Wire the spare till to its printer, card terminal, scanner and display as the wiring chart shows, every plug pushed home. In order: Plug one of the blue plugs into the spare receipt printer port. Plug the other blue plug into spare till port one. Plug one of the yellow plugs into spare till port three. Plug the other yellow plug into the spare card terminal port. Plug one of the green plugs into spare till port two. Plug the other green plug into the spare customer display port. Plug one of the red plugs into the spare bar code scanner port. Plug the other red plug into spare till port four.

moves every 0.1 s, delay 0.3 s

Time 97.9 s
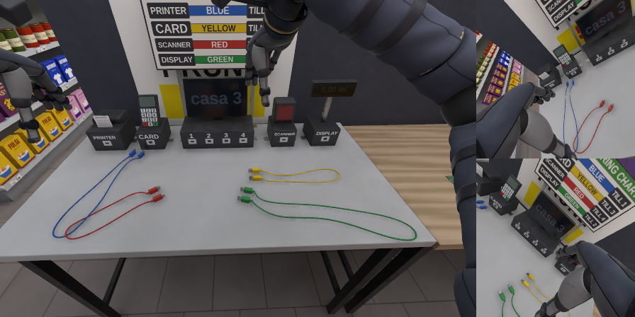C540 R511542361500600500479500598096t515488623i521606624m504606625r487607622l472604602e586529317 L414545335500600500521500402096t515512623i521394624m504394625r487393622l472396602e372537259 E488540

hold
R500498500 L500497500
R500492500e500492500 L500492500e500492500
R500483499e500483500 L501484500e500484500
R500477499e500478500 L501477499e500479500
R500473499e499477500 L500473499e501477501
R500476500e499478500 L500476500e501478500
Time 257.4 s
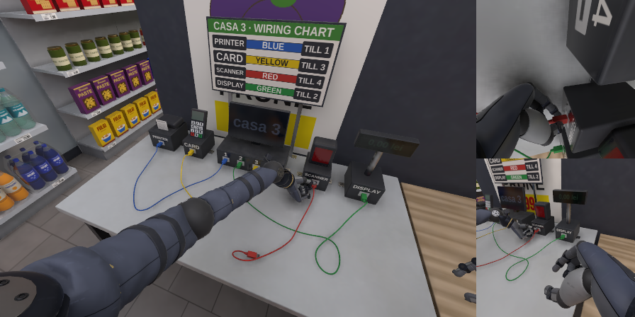C540 R613613288439576522521490597015t514526624i515568625m507543574r490540566l479539559e620587177 L572647386596510525508401507000t513464623i516444626m507455562r490457555l477458550e474601318 E522540

Lt500502500i500497500
Lt500503500i500496500
Lt501509500i499491499m500502504r500503503l501502502
Lt501507501i499493499m500501507r500502506l501503505
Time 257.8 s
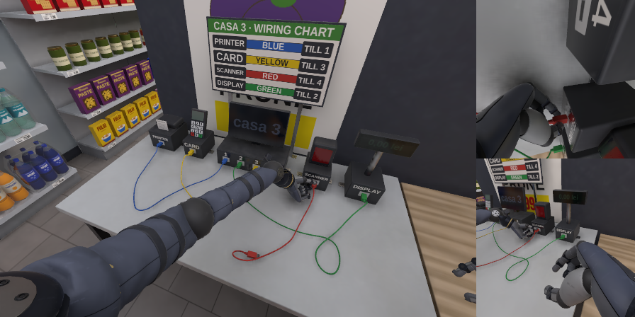C540 R613612288439576522521490597015t514526624i515568625m507543574r490540566l479539559e620587177 L572647386596510525508401507002t513465623i516441626m507455562r490457555l477458551e474601318 E522540

Lt501505501i499496499m500502507r500501504l501501503
Lt501501501m499500506r500500506l501501505
Lm499500505l501501504
L495499500m500499504r500501505
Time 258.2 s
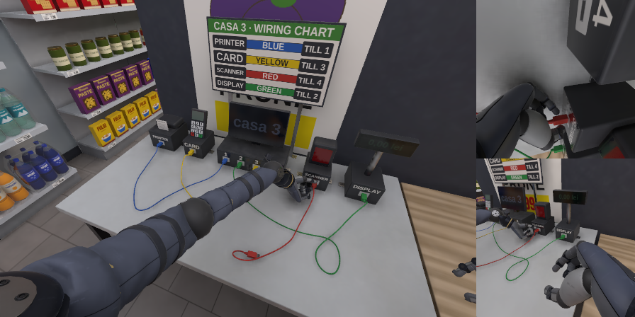C540 R613612288439576522521490597015t514526624i515568625m507543574r490540566l479539559e620587177 L572647386596510525508401507013t514472623i515433625m507457567r490459560l478460554e474601318 E522540

L490499501m500500502r500500502
L484500502m500499502r500500502l500500501
L481498501t500503500i500498500
L484489497502501502500
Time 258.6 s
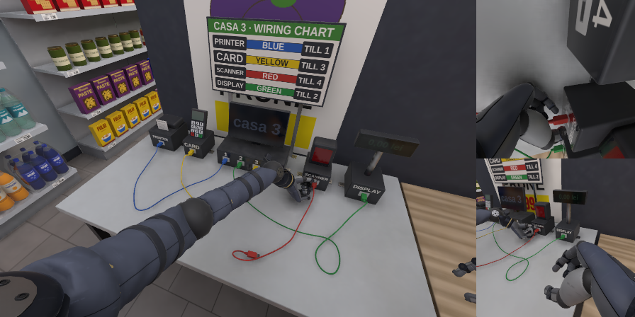C540 R613613288439576522521490597015t514526624i515568625m507543574r490540566l479539559e620587177 L571646386596510525508401507013t515473624i515432625m506457572r490460564l478461558e473601319 E522540

L488479493505503505500e474498508
L488478491508505508500e475493510
L486481492510507511500
L484483492511508512500
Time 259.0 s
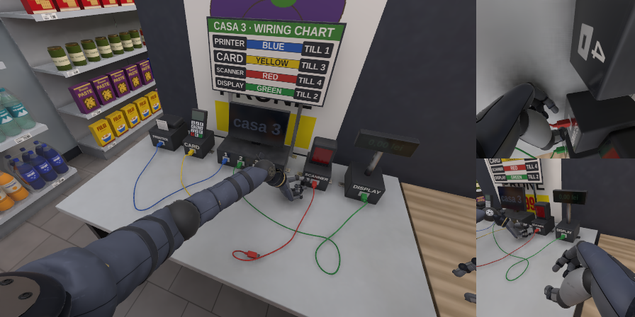C540 R613612288439576522521490597015t514526624i515568625m507543574r490540566l479539559e620587177 L564643386596511524511401504017t514475624i515431625m506456574r490460566l478461559e461603320 E522540

L482483492511508512500
L479484492511508512500
L476484491511508512500
L474485490511509512500
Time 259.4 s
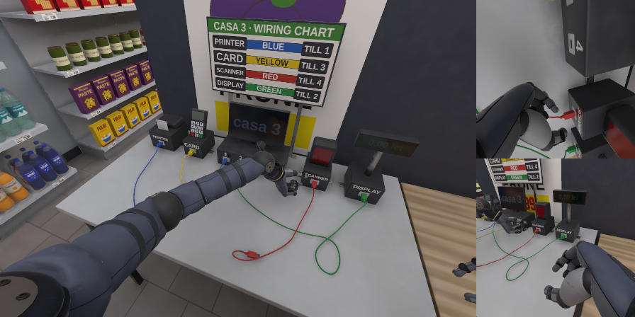C540 R613612288439576522521490597015t514526624i515568625m507543574r490540566l479539559e620587177 L557635382595524517527405487018t514476624i515430625m506456574r490460566l478461559e452599324 E522540

L472485490510509512500
L470485489510509512500
L468486488510510512500e470485503
L465487488510510511500e467484501
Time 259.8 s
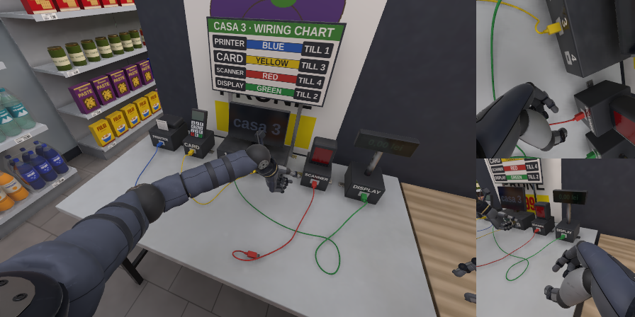C540 R613612288438576522521489597015t514526624i515568625m507543574r490540566l479539559e620587177 L546629378591539511541415467018t514476624i515430625m506456574r490460566l478461559e441595327 E522540

L463487488510511511500
L461487487510511511500
L459488486510511510500
L457489486510512509500
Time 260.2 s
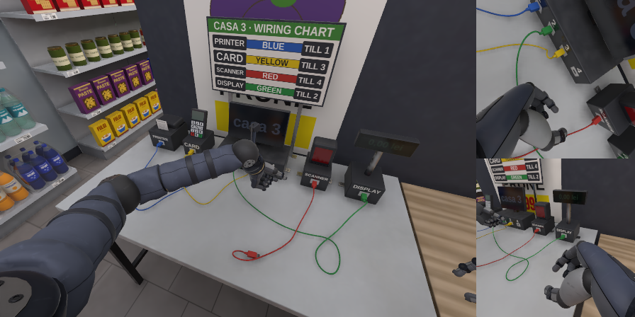C540 R613612288438576522521489597015t514526624i515568625m507543574r490540566l479539559e620587177 L530623372584554506548430448018t514476624i515430625m506456574r490460566l478461559e426588327 E522540

L456489486510512509500
L454489486511512508500
L453490486511513508500e455475476
L453492485511513507500
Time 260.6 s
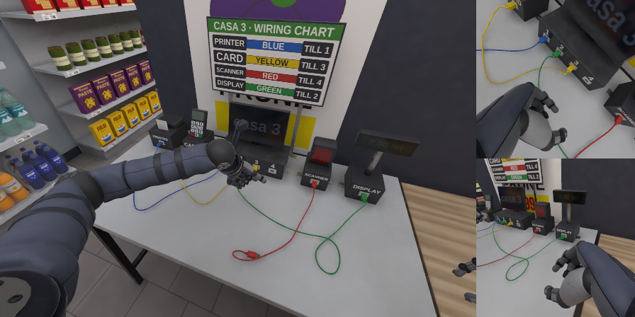C540 R613612288438576522521490597015t514526624i515568625m507543574r490540566l479539559e620587177 L511618366576566501547447429018t514476624i515430625m506456574r490460566l478461559e408581322 E522540

L454492485511513506500
L455493486511514505500
L456494487511514503500
L459496488511513502500
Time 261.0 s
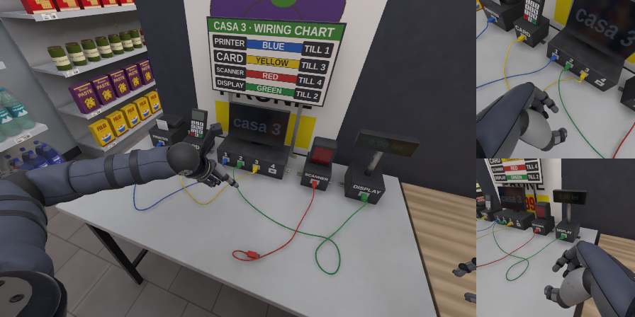C540 R613612288438576522521490597015t514526624i515568625m507543574r490540566l479539559e620587177 L490615360568574500537466413018t514476624i515430625m506456574r490460566l478461559e388570308 E522540

L463497489512513502500
L469498491513513501500
L475498493513512500500
L483500495512511499500
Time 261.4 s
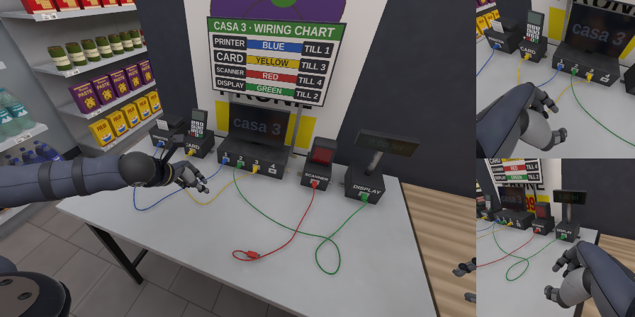C540 R613612288438576522521489597015t514526624i515568625m507543574r490540566l479539559e620587177 L473612355564577500521482404018t514476624i515430625m506456574r490460566l478461559e377559294 E522540

L489501497510509499500
L494501498507506499500
L497501499505504499500
hold
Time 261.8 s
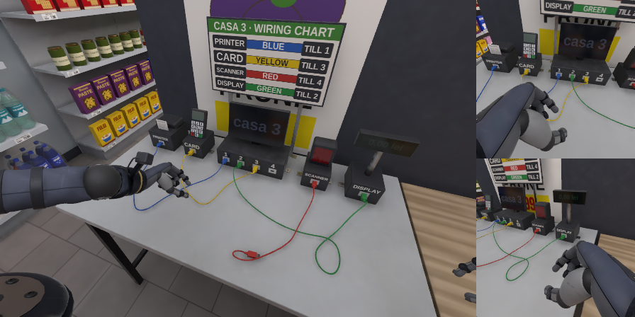C540 R613612288439576522521489597015t514526624i515568625m507543574r490540566l479539559e620587177 L462612352564577503503502400018t514476624i515430625m506456574r490460566l478461559e371547281 E522540

L500500500501501500500
hold
hold
B504500505
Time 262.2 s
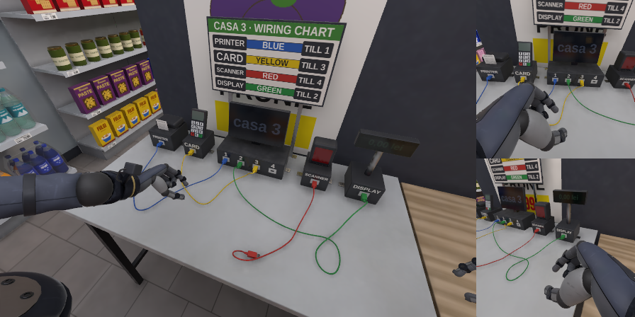C540 R613612288439576522521489597015t514526624i515568625m507543574r490540566l479539559e620587177 L460612351565576505496510401018t514476624i515430625m506456574r490460566l478461559e371546279 E522540

B514500518
B524501531
R500502505 L500502504 B527501533
B518500521
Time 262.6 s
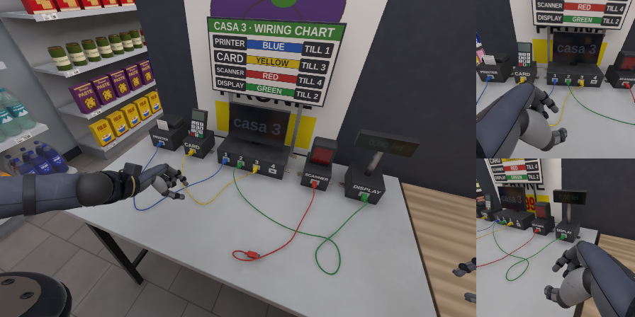C540 R613612288439576522521489597015t514526624i515568625m507543574r490540566l479539559e621587180 L460612351565576505495511401018t514476624i515430625m506456574r490460566l478461559e371546280 E522540

R500499499 L500500499
hold
hold
hold
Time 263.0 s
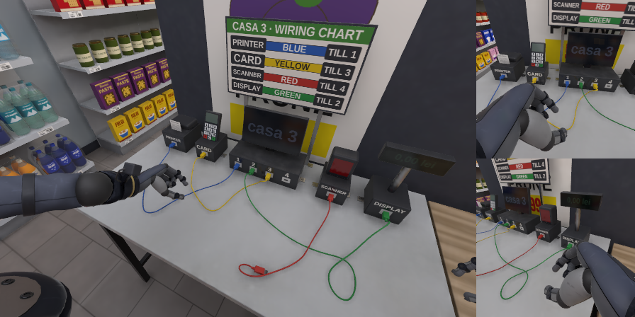C541 R613613287438576521521490597015t514526624i515568625m507543574r490540566l479539559e620587174 L460613350565576504495509401018t514476624i515430625m506456574r490460566l478461559e370546276 E522540

R501502504
hold
hold
hold
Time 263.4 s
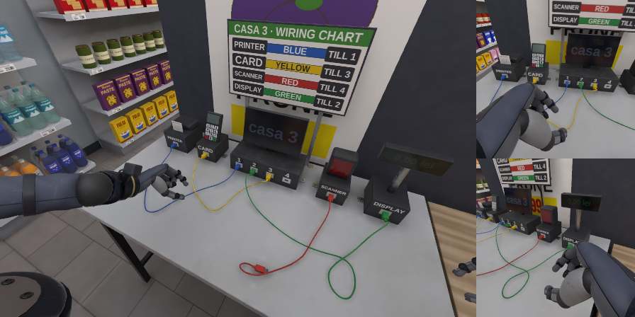C540 R613612288439576522521489597015t514526624i515568625m507543574r490540566l479539559e621587178 L460612351565576505495511401018t514476624i515430625m506456574r490460566l478461559e371546280 E522540

hold
hold
L506504496495504497500
L514506489490508493500
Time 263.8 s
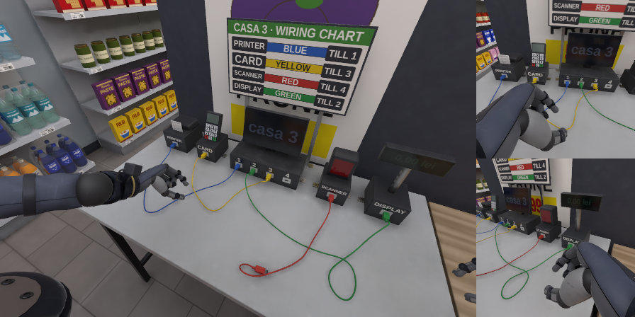C540 R613612288439576522521489597015t514526624i515568625m507543574r490540566l479539559e620587177 L460612351565576505495510401018t514476624i515430625m506456574r490460566l478461559e371546279 E522540

L524509481490509494500
L533512474491508496500
L538515470493507498500
L539517468495507500500
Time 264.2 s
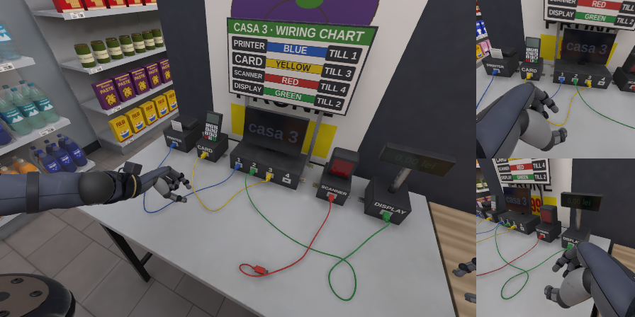C540 R613612288439576522521489597015t514526624i515568625m507543574r490540566l479539559e620587177 L463613348569573495490503401018t514476624i515430625m506456574r490460566l478461559e372545281 E522540

L538519468497506502500
L538520469499505503500
L538523470501504504500
L536525472503503505500
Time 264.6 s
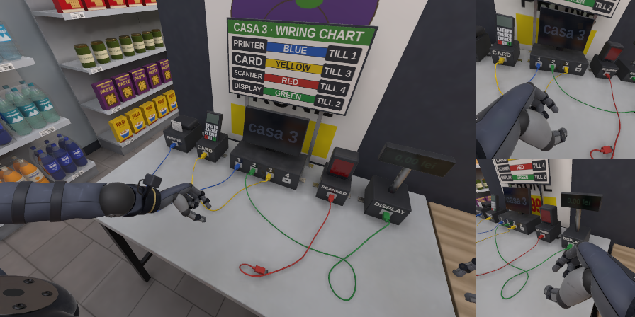C540 R613612288439576522521490597015t514526624i515568625m507543574r490540566l479539559e620587177 L481621333569569478477492403018t514476624i515430625m506456574r490460566l478461559e375558291 E522540

L530525477505502504500
L523524482505502503500
L515522488504501502500
L509518494
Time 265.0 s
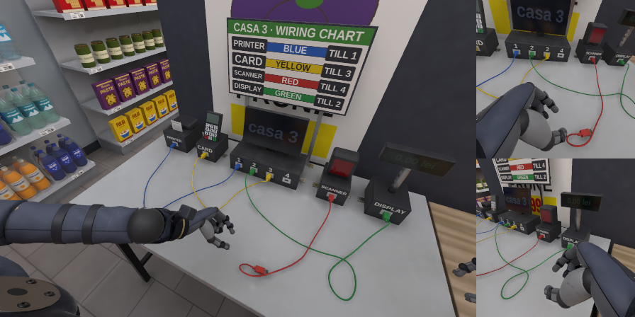C540 R613612288439576522521490597015t514526624i515568625m507543574r490540566l479539559e620587177 L497632320563574476472493404018t514476624i515430625m506456574r490460566l478461559e383579298 E522540

L504510498
hold
hold
L505505500500500502500
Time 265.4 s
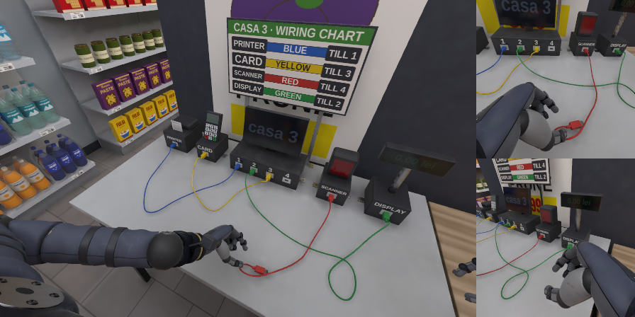C540 R613612288439576522521490597015t514526624i515568625m507543574r490540566l479539559e620587177 L503640316561576479471497404018t514476624i515430625m506456574r490460566l478461559e387588298 E522540

L511512500500500504500
L515517501501500504500
L515519502
L511517501500500501500
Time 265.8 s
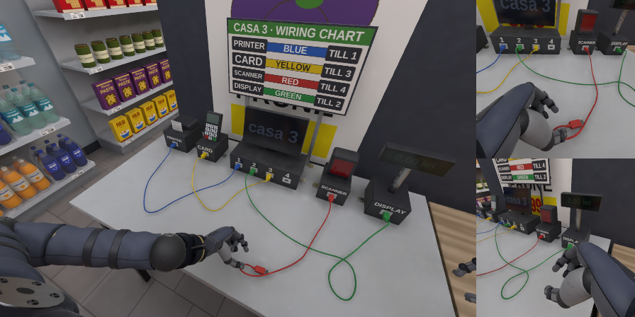C540 R613612288439576522521489597015t514526624i515568625m507543574r490540566l479539559e620587177 L505642316560577479471496404018t514476624i515430625m506456574r490460566l478461559e390592299 E522540

L506515500
L503511500
L501507499
L500504495
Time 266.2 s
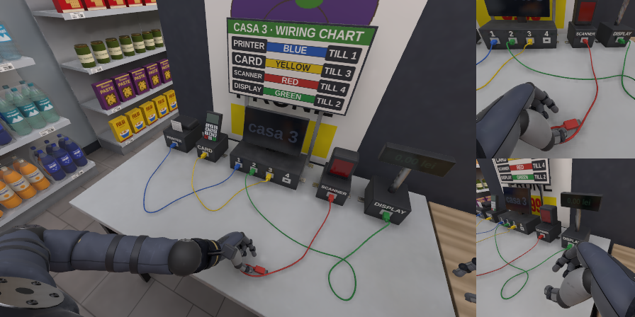C540 R613612288439576522521490597015t514526624i515568625m507543574r490540566l479539559e620587177 L510650316557579479471496404018t514476624i515430625m506456574r490460566l478461559e396599299 E522540

L500501491
L503500491
L506500492
L507501496
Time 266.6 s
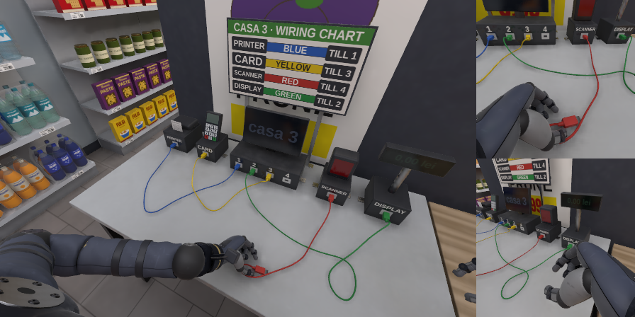C540 R613612288439576522521490597015t514526624i515568625m507543574r490540566l479539559e620587177 L511653315557579479471496404018t514476624i515430625m506456574r490460566l478461559e396601298 E522540

L506501501
L504500502
Li500499501
hold
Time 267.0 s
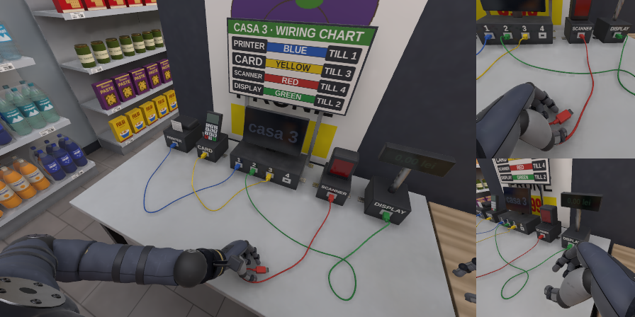C540 R613612288439576522521489597015t514526624i515568625m507543574r490540566l479539559e620587177 L513653312557579480471496404017t514476624i515431625m506456574r490460566l478461559e398604298 E522540

hold
L500501498500493500500e503507496
L500502497500486500500i499499500
L501502497500484500500
